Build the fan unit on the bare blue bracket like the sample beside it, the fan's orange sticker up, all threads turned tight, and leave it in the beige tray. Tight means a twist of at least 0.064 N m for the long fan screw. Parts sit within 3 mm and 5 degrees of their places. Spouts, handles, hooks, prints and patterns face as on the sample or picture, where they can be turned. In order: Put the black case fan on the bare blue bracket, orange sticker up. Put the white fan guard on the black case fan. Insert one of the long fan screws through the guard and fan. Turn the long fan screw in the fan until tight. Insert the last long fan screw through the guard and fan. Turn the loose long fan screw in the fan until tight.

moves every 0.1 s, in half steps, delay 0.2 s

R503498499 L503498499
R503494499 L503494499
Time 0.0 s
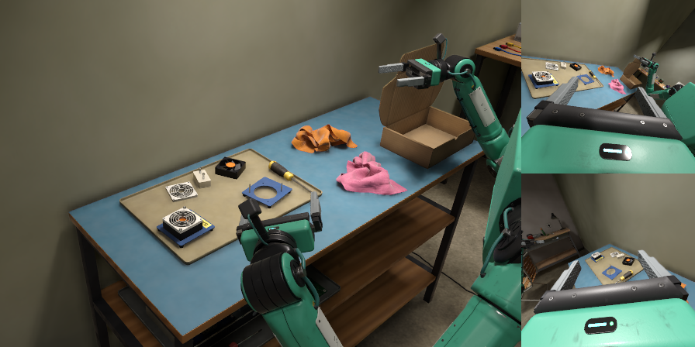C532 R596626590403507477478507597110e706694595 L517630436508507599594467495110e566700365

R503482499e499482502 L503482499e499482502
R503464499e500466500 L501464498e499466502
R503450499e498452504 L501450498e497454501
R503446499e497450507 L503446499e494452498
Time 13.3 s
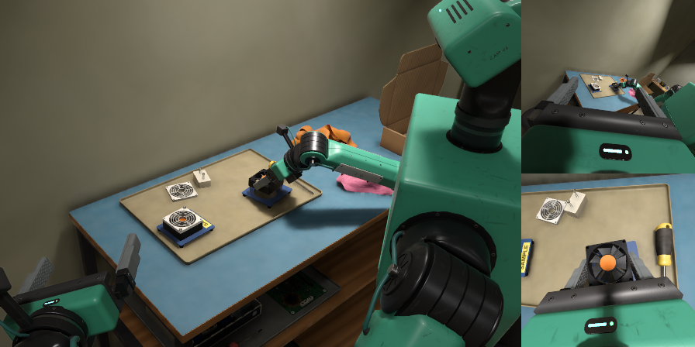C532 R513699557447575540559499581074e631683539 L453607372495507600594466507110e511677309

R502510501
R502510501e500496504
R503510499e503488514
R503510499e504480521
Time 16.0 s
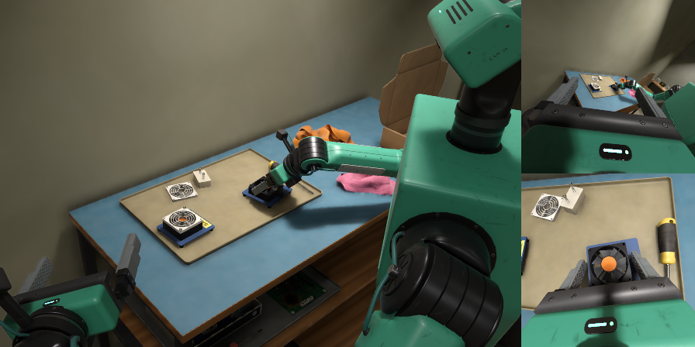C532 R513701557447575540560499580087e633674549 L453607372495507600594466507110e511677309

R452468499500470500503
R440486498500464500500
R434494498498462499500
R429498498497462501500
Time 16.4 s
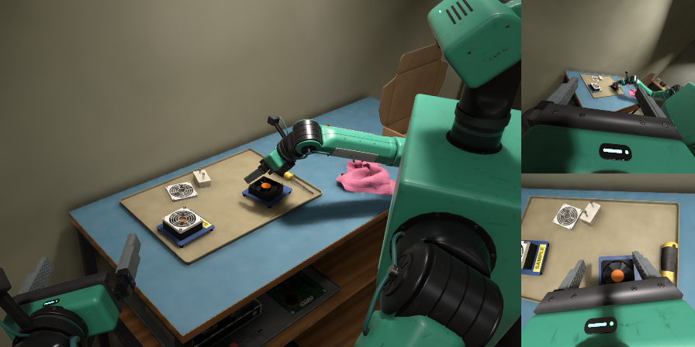C532 R505691557442575532547499588090e627669555 L453607372495507600594466507110e511677309

R426498499499462502500
R427498497499462502500
R430498496499462502503
R432498497499462502500
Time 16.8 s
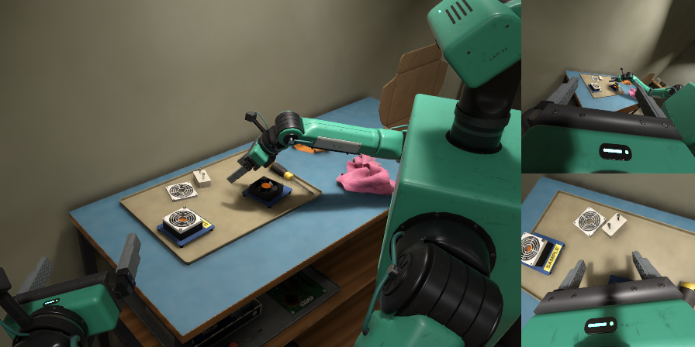C532 R489691557436575514521500598090e617666560 L453607372495507600594466507110e511677309

R432498497499462502500
R429498498499462502500
R429498498499462502500
R434498498499462502500
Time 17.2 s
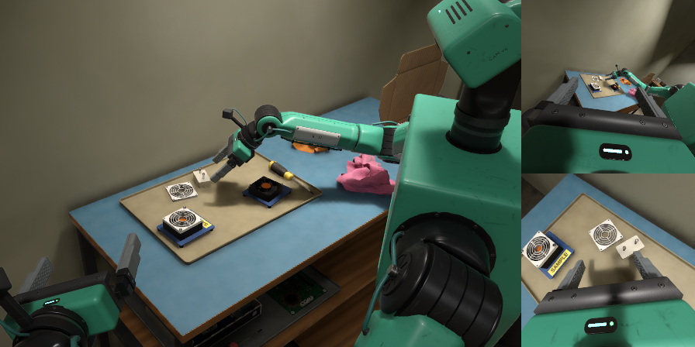C532 R474691556434575495493501600093e604665562 L453607372495507600594466507110e511677309

R436500497499462502503
R444506498501466503500
R455518498502472501500
R472534499500482500500
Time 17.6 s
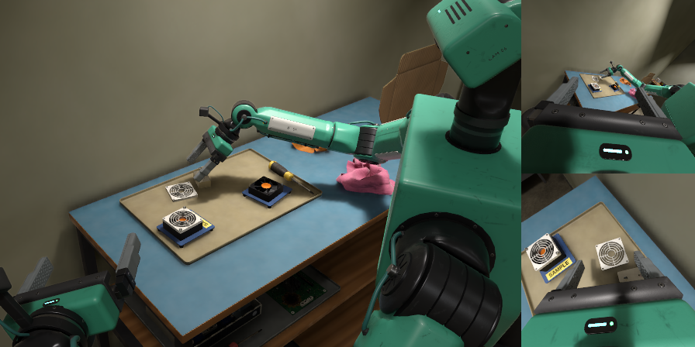C532 R459692555437574476465502594096e588665561 L453607372495507600594466507110e511677309

R486544498
R496542500
R500532500
R502518501
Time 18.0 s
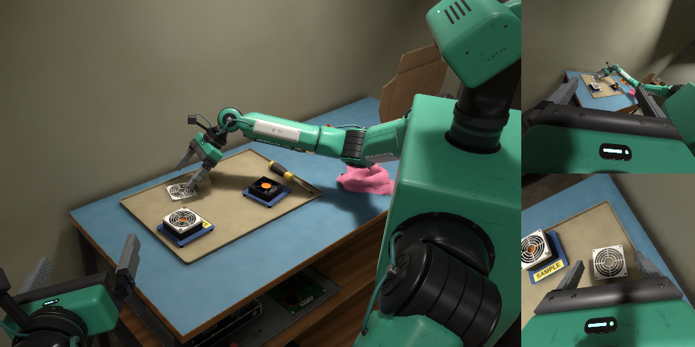C532 R453700554440574469455502589096e578667558 L453607372495507600594466507110e511677309

hold
hold
hold
R501508494502500501500
R500518489
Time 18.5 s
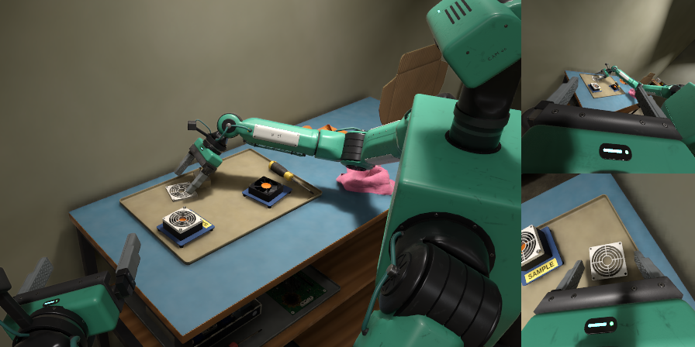C532 R453703555440574469455502590096e578668557 L453607372495507600594466507110e511677309

R499524491
R500522496
R501512498499500502500
hold
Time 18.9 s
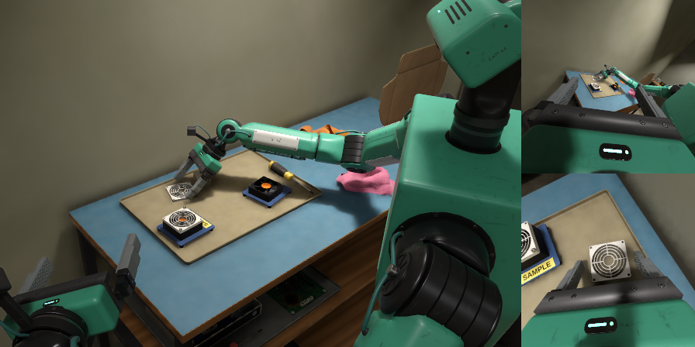C532 R453707553440574469455501590096e578670556 L453607372495507600594466507110e511677309

R502498501
hold
R502498501502500501494
hold
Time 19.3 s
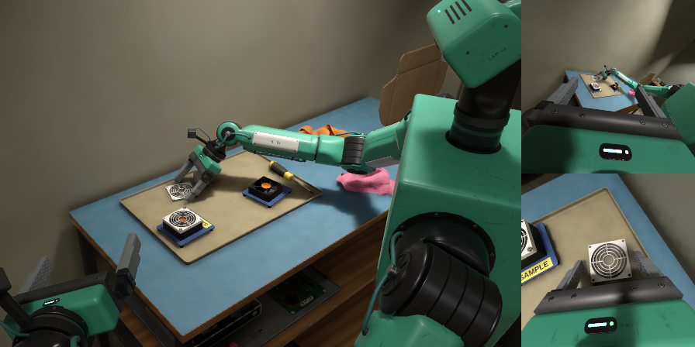C532 R453709553439573469455501590096e578670555 L453607372495507600594466507110e511677309

R503498499500500500494
hold
R503498499500500500494
hold
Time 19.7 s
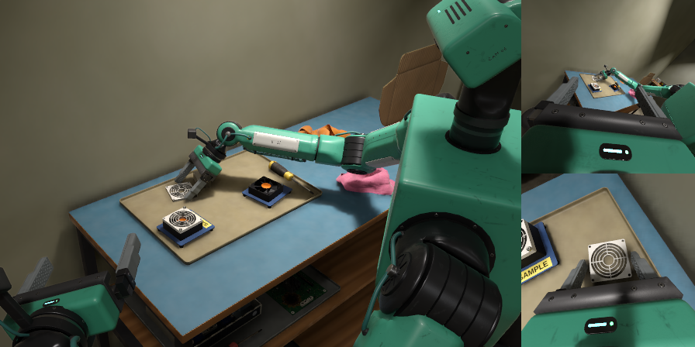C532 R453709553439573469455500590084e578670555 L453607372495507600594466507110e511677309

R502498501500500500494
hold
R503498499500500500494
hold
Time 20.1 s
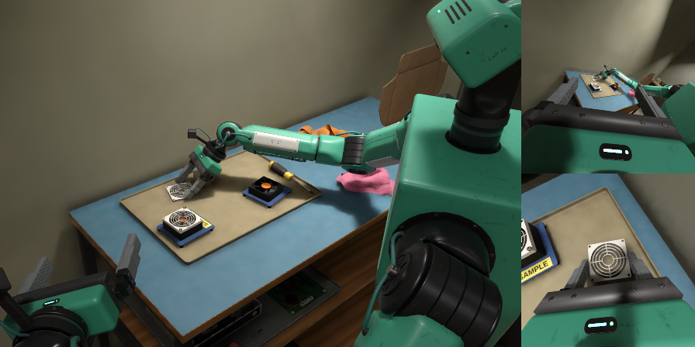C532 R453709553439574469455501590074e578670555 L453607372495507600594466507110e511677309

R502496501
R500488500500504500500
R500474500500510500500
R502452501500518500500
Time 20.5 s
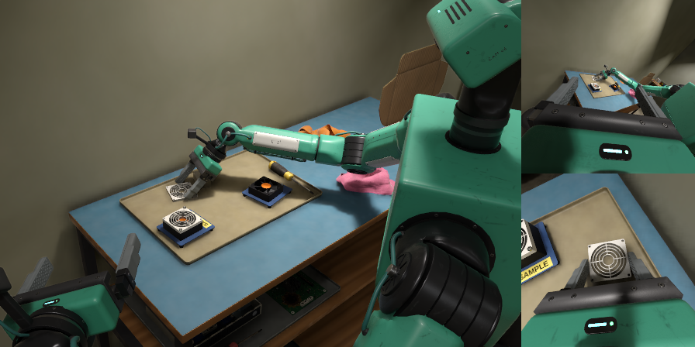C532 R453708553439574470456501590074e578670555 L453607372495507600594466507110e511677309

R505432504499526502500
R516428503499532502500e521492511
R532438503500536500500
R558462501500538500500
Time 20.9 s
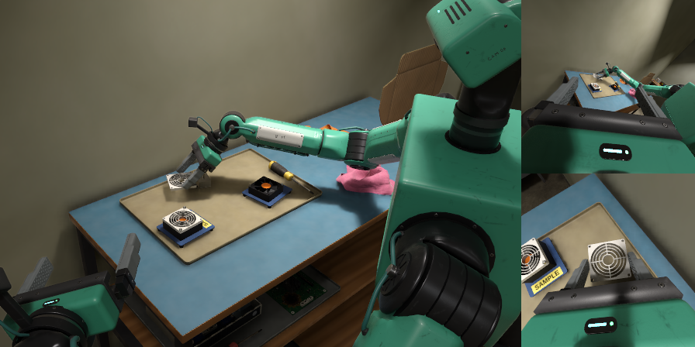C532 R453697554435573479470500595074e581668558 L453607372495507600594466507110e511677309

R580482501500538500500
R592496498500538500500
R597500498500538500500
R597500498500538500500e583504494
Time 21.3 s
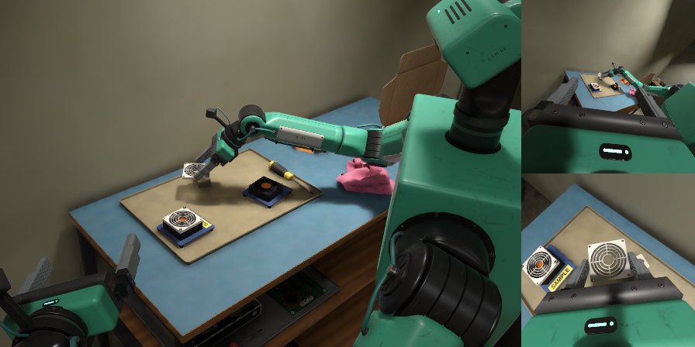C532 R467691555432574498498500600074e593667561 L453607372495507600594466507110e511677309

R598500498498538499500
R598502500498538499500
R600502501500540500500
R600502501500540500500
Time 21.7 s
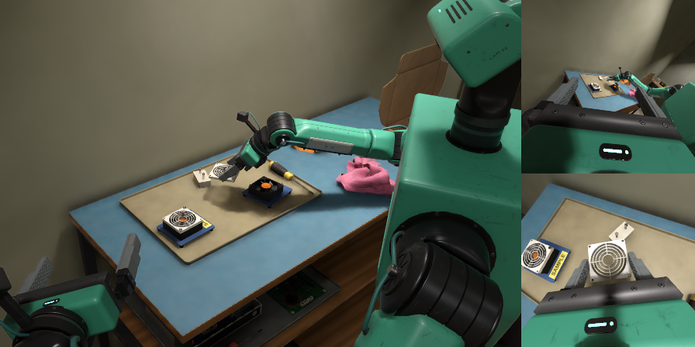C532 R487690555434573517525500597074e611667561 L453607372495507600594466507110e511677309

R596502499500538500500
R582508500501532498500
R563516501499526497500
R539524501499516497500
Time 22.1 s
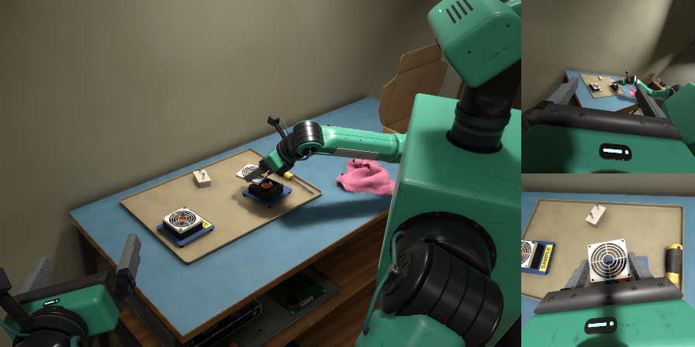C532 R507691555441573535551500586074e627666557 L453607372495507600594466507110e511677309

R518528499
R506518501
hold
hold
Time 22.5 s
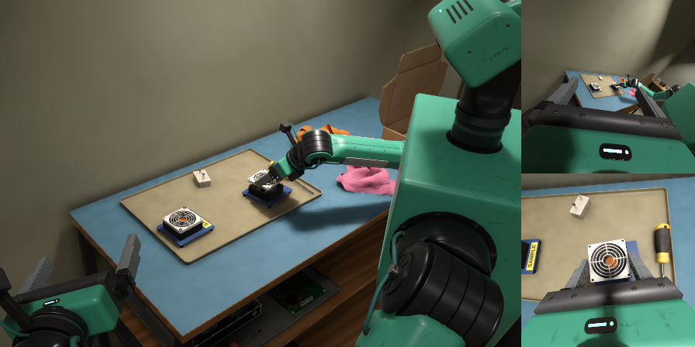C532 R514695555446574540559500581074e634669553 L453607372495507600594466507110e511677309

hold
R502500501
R504504502
R505506504
R505508504500502500500
R504508502
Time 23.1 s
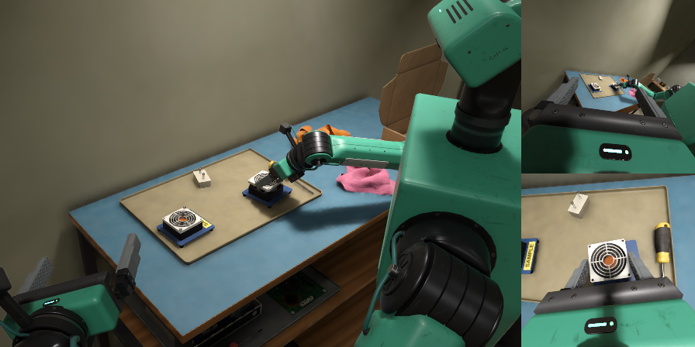C532 R514696556446574540559500581074e634669553 L453607372495507600594466507110e511677309

R503510499
R503510499
R503510499
R503508499
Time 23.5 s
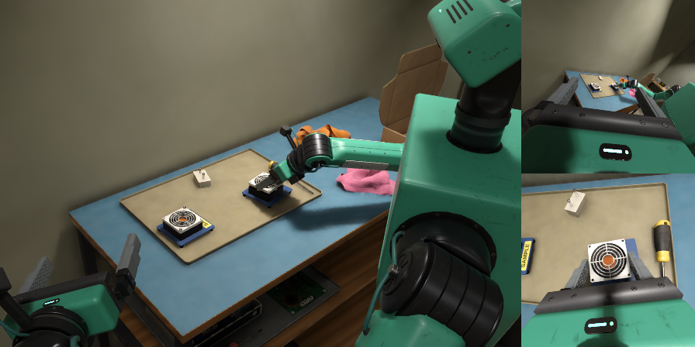C532 R515698556446574540560500580074e635669552 L453607372495507600594466507110e511677309

hold
R502498501
hold
hold
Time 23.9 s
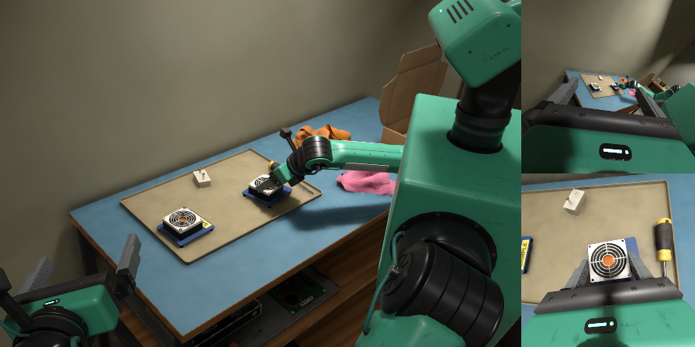C532 R515700556446574541560499580074e635670551 L453607372495507600594466507110e511677309

hold
hold
hold
R501498498502500501513
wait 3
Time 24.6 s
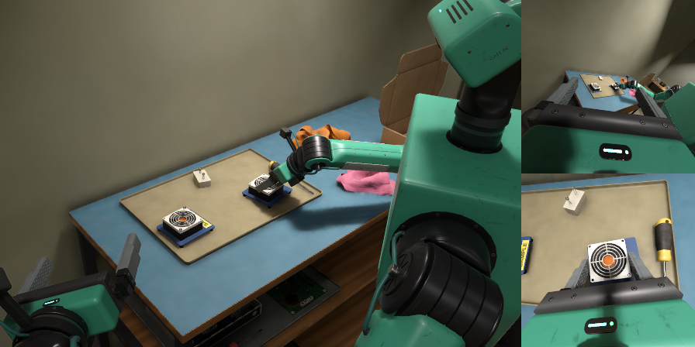C532 R515700556446574541560499580080e635670551 L453607372495507600594466507110e511677309

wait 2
R502486501
R500472500498498499496
R488462503498494495500
R472460510497490488491
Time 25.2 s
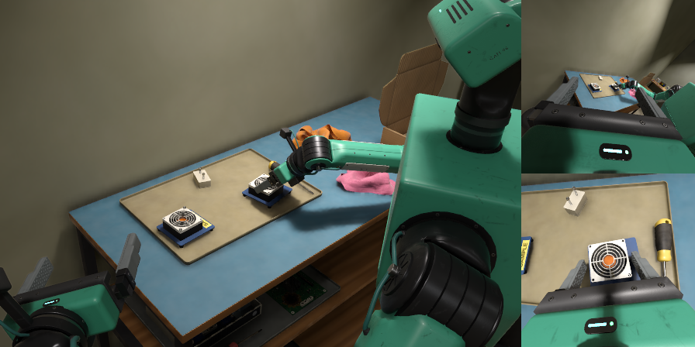C532 R515698556446574541560499580086e634669552 L453607372495507600594466507110e511677309

R455474518495484481500
R443490521493478475491
R438500524492476473500
R437500525490476472492
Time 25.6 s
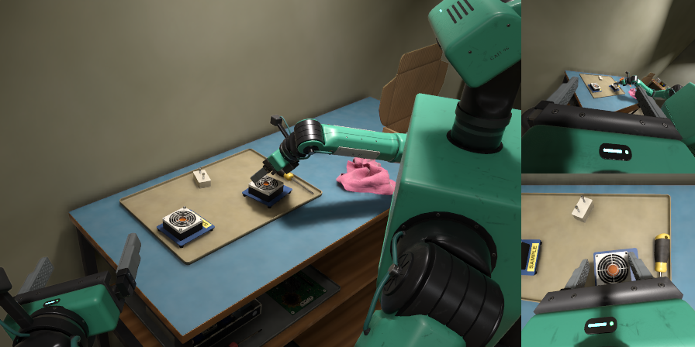C532 R509692558449579535553496585074e626666558 L453607372495507600594466507110e511677309

R438500524490476472500
R438498524492476473491
R438498524491476475500
R436498523491476475491
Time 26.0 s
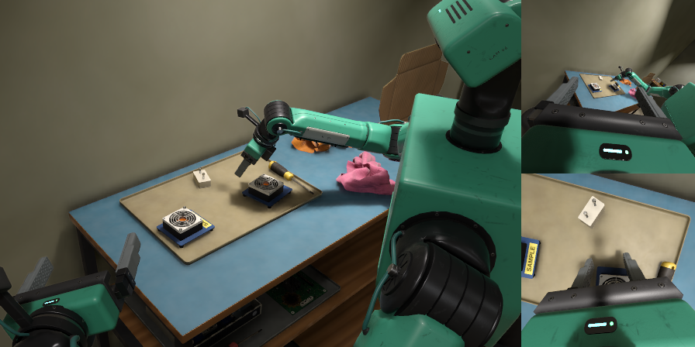C532 R495693563462590521536493593057e606664563 L453607372495507600594466507110e511677309

R438498524492476473500
R438498524492476473491
R439498526492476473500
R440498524493476475494
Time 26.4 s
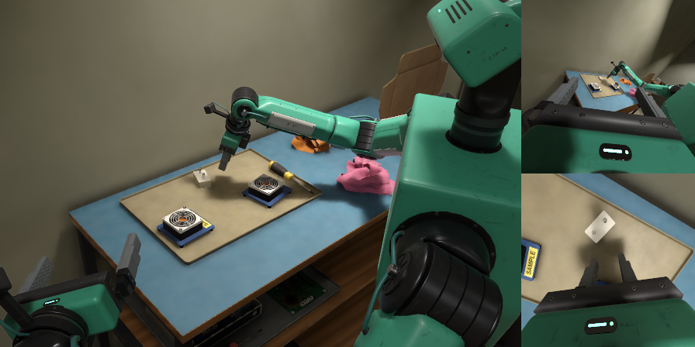C532 R481693568478597510517494598039e583662562 L453607372495507600594466507110e511677309

R450504520494478478500
R463514517494484482500
R478520510498492490500
R491522505
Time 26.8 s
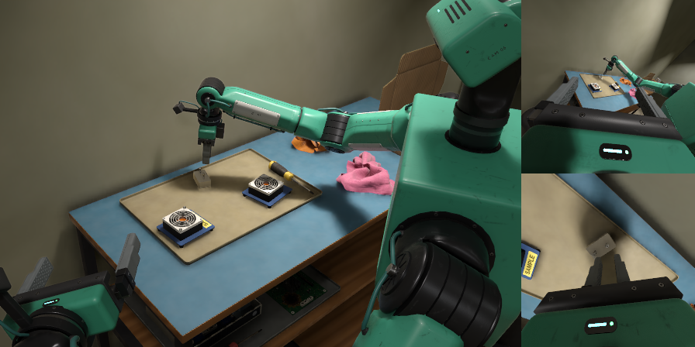C532 R468693572496600501498498600024e561655559 L453607372495507600594466507110e511677309

R501514503
hold
hold
hold
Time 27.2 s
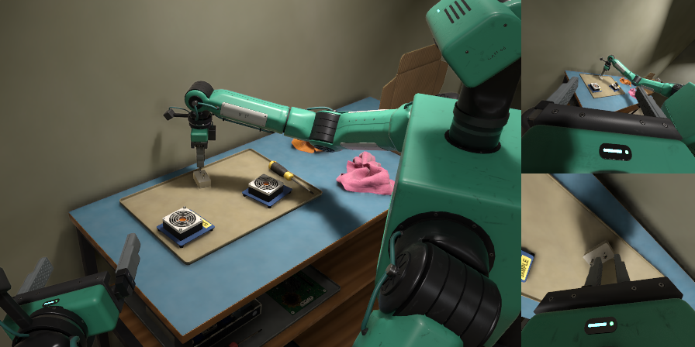C532 R465698573501600500494500600024e555654556 L453607372495507600594466507110e511677309

R500500496500498500500
R498502490498496499500
R498506490
R501510494
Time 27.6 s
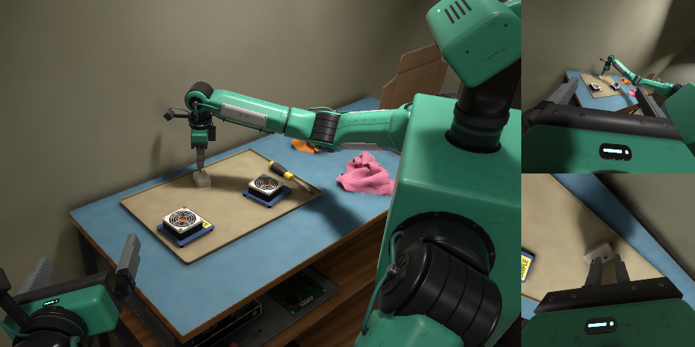C532 R465698573501600500494500600024e555654556 L453607372495507600594466507110e511677309

R502512496
R501510498
R503506499
hold
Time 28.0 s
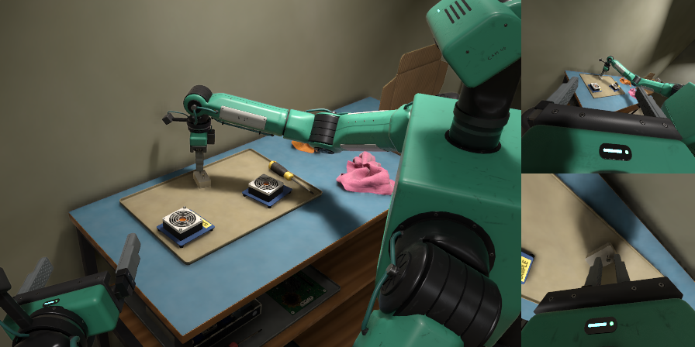C532 R464700572501600499493501600024e555655555 L453607372495507600594466507110e511677309

hold
hold
R502498501500500500476
hold
hold
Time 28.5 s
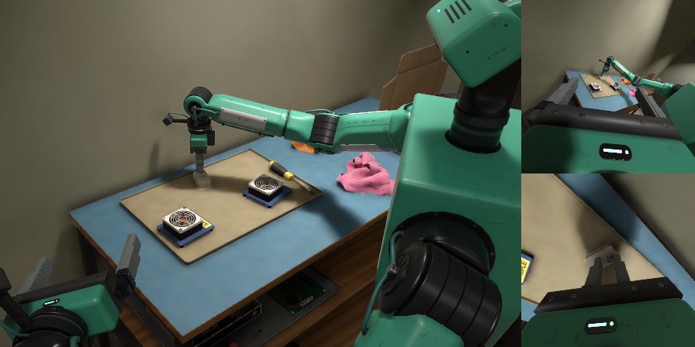C532 R464701572501600500493501600024e555655555 L453607372495507600594466507110e511677309

hold
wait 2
R503486499
R503470499e492496499
R503454499
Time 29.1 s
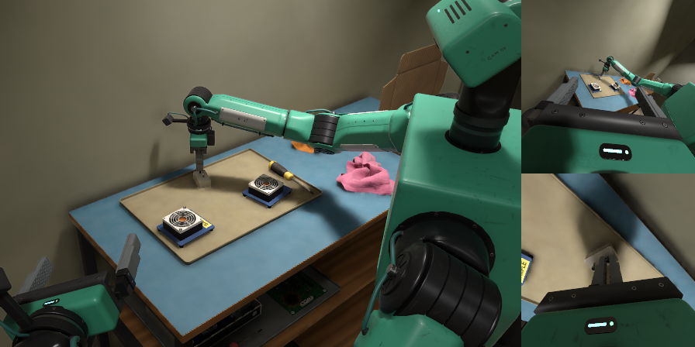C532 R464701572501600499493501600007e555655555 L453607372495507600594466507110e511677309

R505444498
R519438497500494500500
R539442495500484500500e530478528
R566464493498474499500e562482539
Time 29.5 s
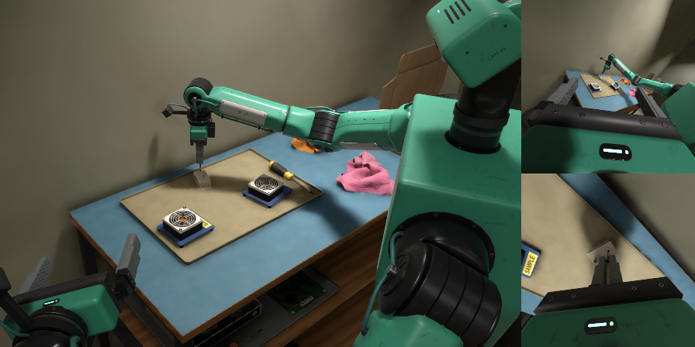C532 R464693572501600500493500600007e555653556 L453607372495507600594466507110e511677309

R589486490498466499500e584488542
R598500489498460499500e598480546
R598502489498460499500e599474542
R599502488498460499500
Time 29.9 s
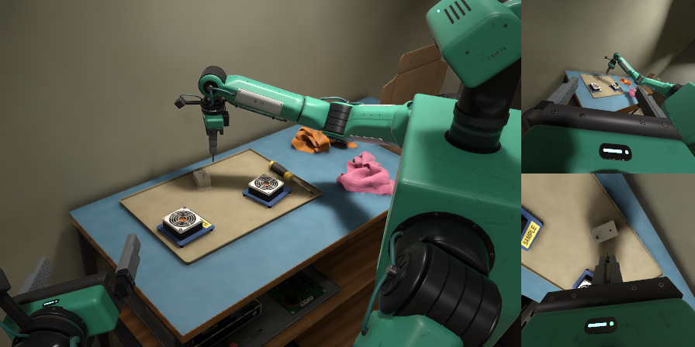C532 R476685571501600500476500597007e567650564 L453607372495507600594466507110e511677309

R597502487498460499500
R594500488498462499500
R589502490498464499500
R569508490498470499500
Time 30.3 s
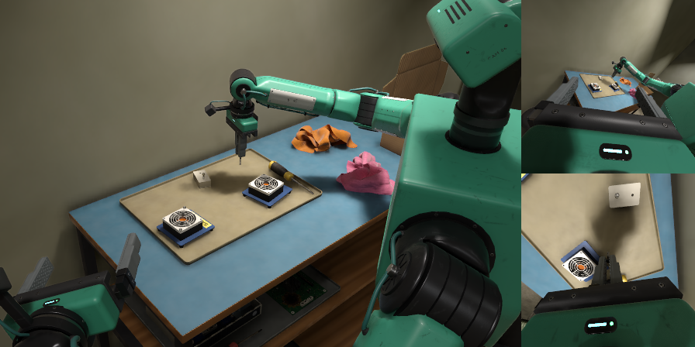C532 R497685569501600500449500586007e589644572 L453607372495507600594466507110e511677309

R546514494498480499500
R526520496498490499500
R512522498
R504514500
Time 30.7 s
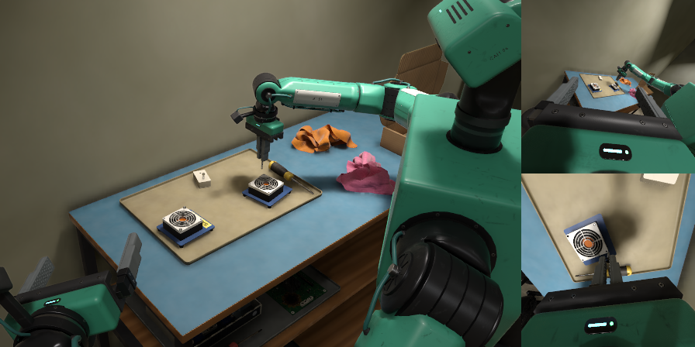C532 R511686567501600500431501573007e604637575 L453607372495507600594467507110e511677309

hold
hold
hold
R501500498
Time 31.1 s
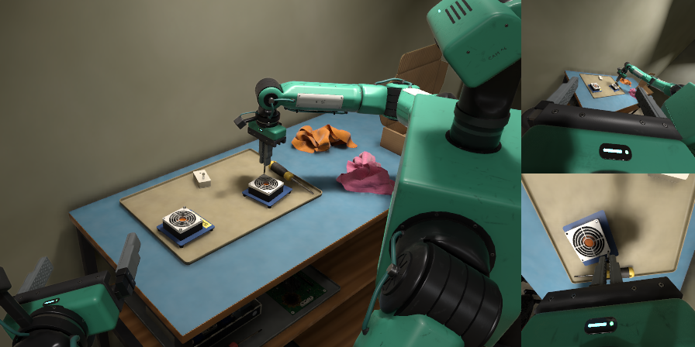C532 R512690567501600499430501572007e605637575 L453607372495507600594466507110e511677309

R500502500
R500504500
R501504498
R501504498
R501504498
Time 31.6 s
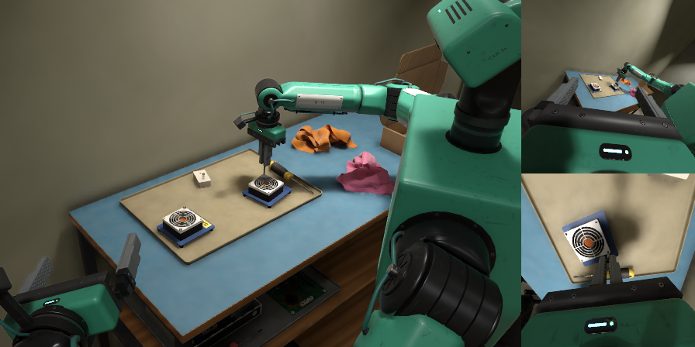C532 R512690567501600499430501572007e605638575 L453607372495507600594466507110e511677309

R501506498
R503506499
R503506499
R501504498
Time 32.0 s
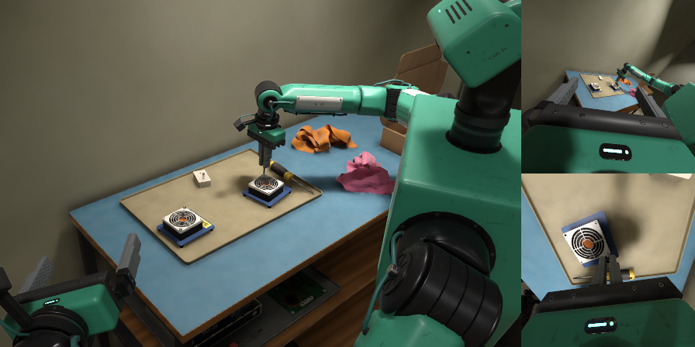C532 R512692567501600499430501572007e605638575 L453607372495507600594466507110e511677309

R501506498
R500508500
R502510501
R503510499
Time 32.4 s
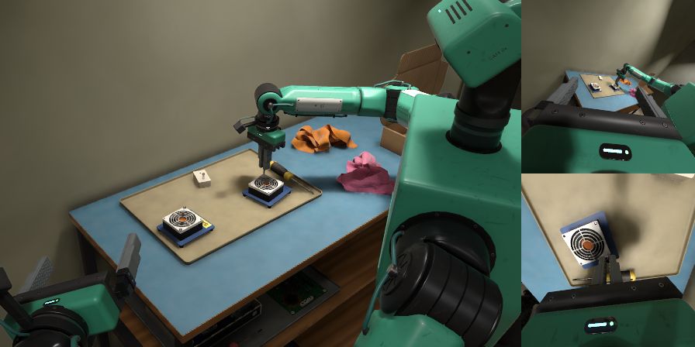C532 R512694567501600499430501572007e605639575 L453607372495507600594466507110e511677309

R503508499
R501508498
R501510498
R503510499
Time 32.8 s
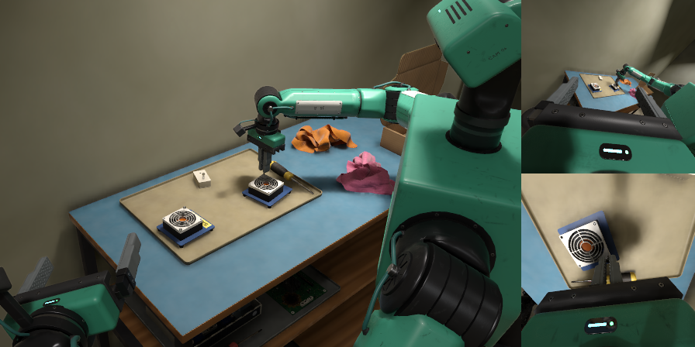C532 R512696567501600499430501572007e605639575 L453607372495507600594466507110e511677309

R503508499
R502508501
R501508498
R501506498
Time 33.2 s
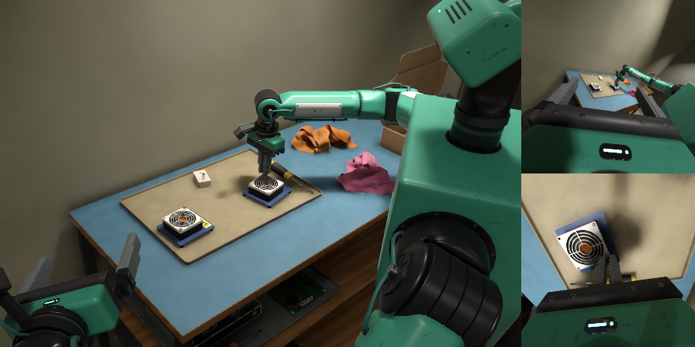C532 R512698567501600499430501572007e605640574 L453607372495507600594466507110e511677309

R503498499
hold
hold
hold
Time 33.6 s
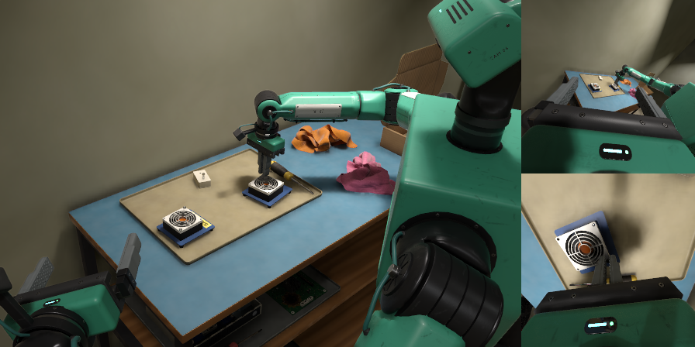C532 R512699567501600499430501572007e605640574 L453607372495507600594467507110e511677309

hold
hold
R501498498500542500504
R501498498501586498500
R501498498501604498500
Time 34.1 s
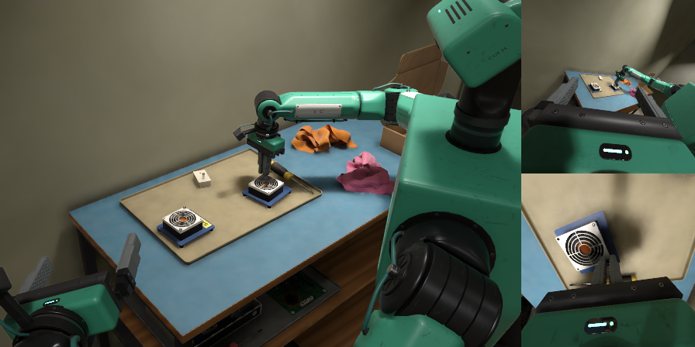C532 R512699567501600499433501574007e605640574 L453607372495507600594466507110e511677309

R501498498500604500500
R501498498502606501500
R501498498503606499500
R503498499501604498500
